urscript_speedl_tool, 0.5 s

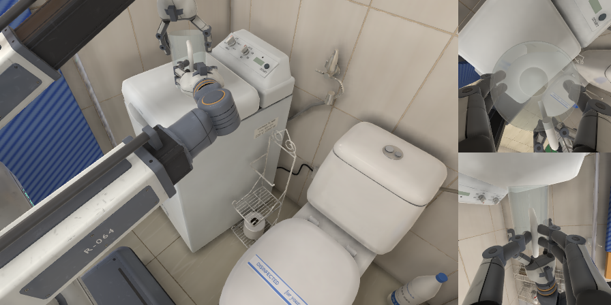R -88 396 612, -30 23 93, -95 -5 -30, 7, tips 0 -12 145, 12 11 146, -12 12 147. L -107 393 707, 11 98 14, 98 -9 -15, 93, tips 0 56 145, 12 -54 147, -12 -54 147. Camera 1418, 1 76 65, 100 -1 0

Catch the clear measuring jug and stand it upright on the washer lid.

speedl(in_tool([0.000, 0.000, 0.000, 0.00, 0.00, 0.00]), a=5) # right
rq_move(230) # right
set_thumb([0.000, -0.036, 0.013]) # right
set_index([0.000, 0.030, 0.010]) # right
set_middle([0.000, 0.032, 0.011]) # right
speedl(in_tool([0.000, 0.000, 0.000, 0.00, 0.00, 0.00]), a=5) # left
rq_move(105) # left
set_thumb([0.000, -0.033, 0.001]) # left
set_index([0.000, 0.026, 0.000]) # left
set_middle([0.000, 0.024, 0.000]) # left
